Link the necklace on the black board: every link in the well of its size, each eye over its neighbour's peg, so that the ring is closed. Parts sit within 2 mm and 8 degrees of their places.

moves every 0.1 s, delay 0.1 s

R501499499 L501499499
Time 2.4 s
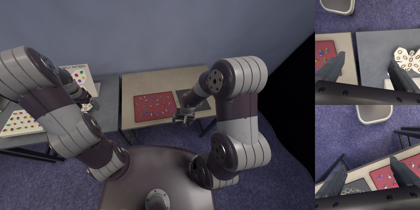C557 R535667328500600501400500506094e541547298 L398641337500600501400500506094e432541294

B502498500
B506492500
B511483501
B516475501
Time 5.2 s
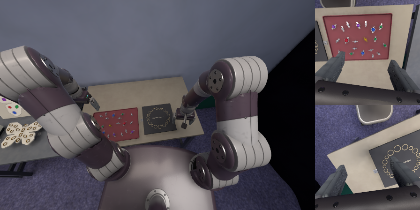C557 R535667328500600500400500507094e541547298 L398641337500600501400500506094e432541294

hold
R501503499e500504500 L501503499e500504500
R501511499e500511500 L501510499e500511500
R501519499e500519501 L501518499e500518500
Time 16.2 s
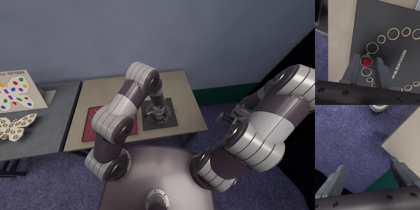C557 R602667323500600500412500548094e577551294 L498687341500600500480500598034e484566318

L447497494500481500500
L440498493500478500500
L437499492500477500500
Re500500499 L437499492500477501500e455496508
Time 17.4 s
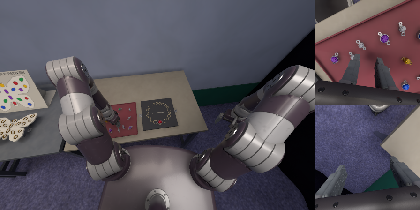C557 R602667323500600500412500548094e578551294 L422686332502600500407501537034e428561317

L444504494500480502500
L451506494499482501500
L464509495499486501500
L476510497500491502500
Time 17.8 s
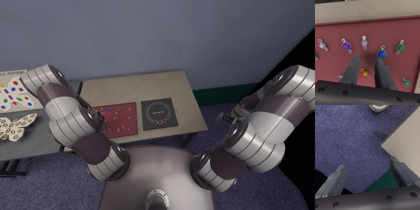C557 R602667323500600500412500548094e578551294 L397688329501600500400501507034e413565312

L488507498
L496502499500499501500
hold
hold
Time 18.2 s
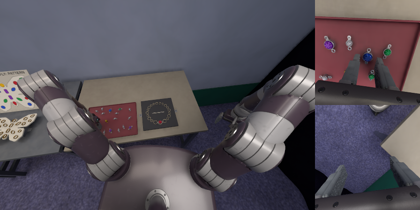C557 R602667323500600500412500548094e578551294 L391691328500600500400500499034e408569311

L500504498
L500509497
L500510497500499500500
L500508499
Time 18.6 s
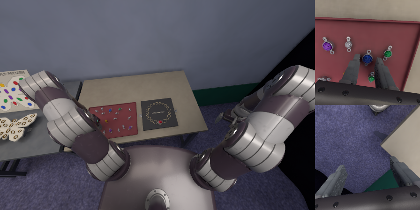C557 R602667323500600500412500548094e578551294 L391693328500600500400500499034e407571312

L500505499
L500502499
hold
hold
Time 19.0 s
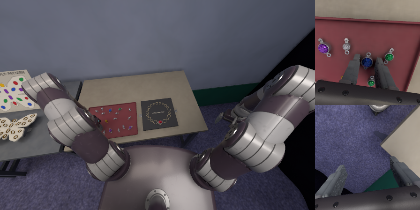C557 R602667323500600500412500548094e578551294 L391696328500600500400500498034e407573312

L500499499500500500487
hold
hold
hold
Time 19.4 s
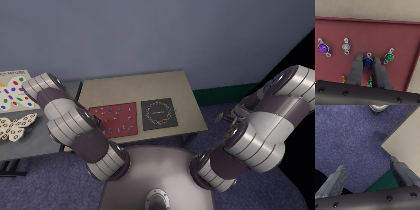C557 R602667323500600500412500548094e578551294 L391696328500600500400500498023e407573313

hold
L501499499500500500497
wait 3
L500491499
L501483499
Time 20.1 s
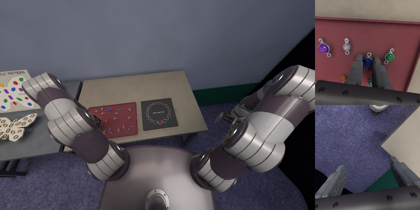C557 R602667323500600500412500548094e578551294 L391696328500600500400500498023e407573313

L507481500501502500500
L517483501500505500496
L530487503500507500500
L541491505500510500500
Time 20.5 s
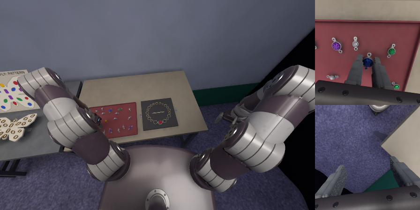C557 R602667323500600500412500548094e578551294 L396688329500600500400500503023e411566311

L551494505500512499505
L557496506500514499500
L560498506500515499500
L560499506500515499500
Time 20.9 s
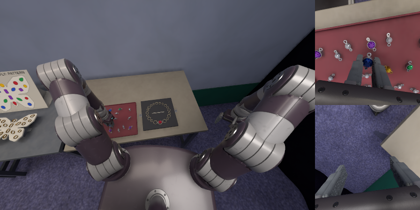C557 R602667323500600500412500548094e578551294 L419686332499600500402499522023e425562316

L560500507500515499500
L560500507500515499500
L560500506500514499500
L561499506500514499500
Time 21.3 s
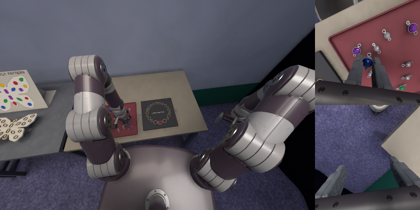C557 R602667323500600500412500548094e577551294 L445686335499600500410499543023e445561321

L561499507500515499500
L561500507500515499500
L561500507500515498500
L560500508500515498500
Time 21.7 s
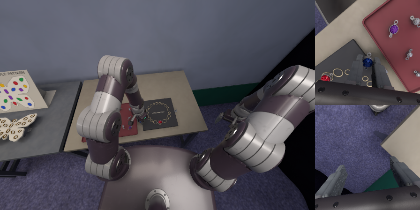C557 R602667323500600500412500548094e577551294 L471686339498600500421499561023e465562321

L560501508500515499500
L560501507500514499500
L554502506500513498500
L546504506500512498500
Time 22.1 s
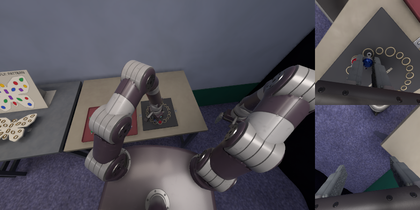C557 R602667323500600500412500548094e577551294 L497686342499600500436499577023e482565319

L534506505500508498500
L522507502500505499500
L511504501501503499500
hold
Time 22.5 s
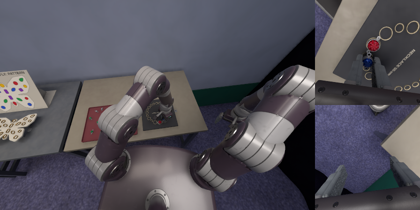C557 R602667323500600500412500548094e577551294 L510689344499600499445500584023e491570318

hold
hold
hold
L498504500
L498509500
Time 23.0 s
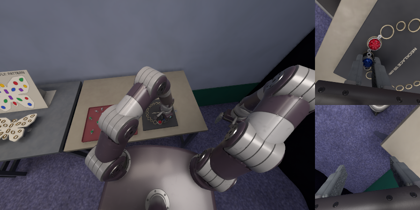C557 R602667323500600500412500548094e577551294 L511689344500600500446500584023e492571318

L498509500
L498506499
L499504499
hold
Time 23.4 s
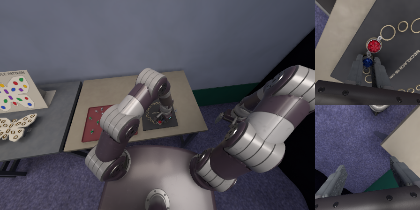C557 R602667323500600500412500548094e577551294 L510693345500600500446500584023e492573319

L499501499
L499500499500500500514
L499500499500500500507
hold
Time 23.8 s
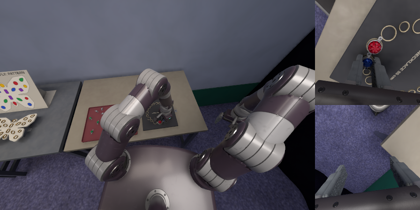C557 R602667323500600500412500548094e577551294 L510694345500600500446500584023e493574320

hold
hold
hold
L499491499
L498484500
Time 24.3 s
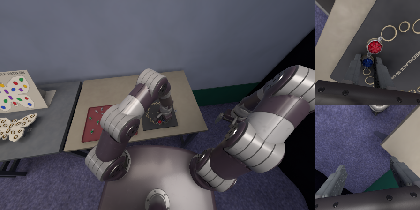C557 R602667323500600500412500548094e577551294 L510694344500600500446500584030e493574319

L492484502500496500500
L485487504500492500493
L475491508500486500500
L464495512500480500500
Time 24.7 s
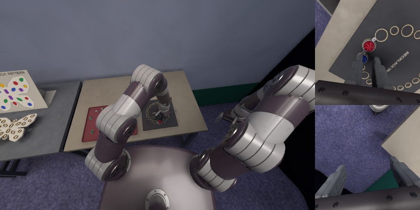C557 R602667323500600500412500548094e577551294 L506687346500600500439500579023e489569318

L455496516500475500500
L449498517500472500500
L448499518500471501500
L447499518500470501500
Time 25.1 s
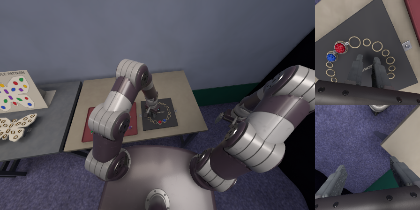C557 R602667323500600500412500548094e577551294 L486686353501600500413501550023e477567323

L448499518500470501500
L447500518500470501500
L447501518500470501500
L448501518501471501500
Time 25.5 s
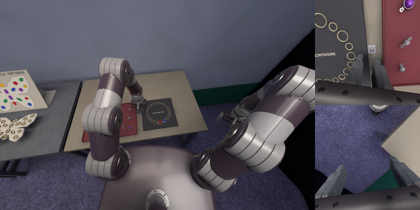C557 R602667323500600500412500548094e577551294 L463686361501600499400501506023e462568328

L453503516501474501500
L459506514500477501500
L470509510500483501500
L481510507501489501500
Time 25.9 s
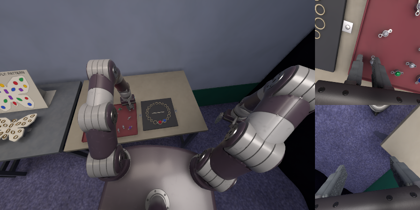C557 R602667323500600500412500548094e578551294 L444688368501600500405501470023e448571331

L490507503
L497502500500499501500
hold
hold
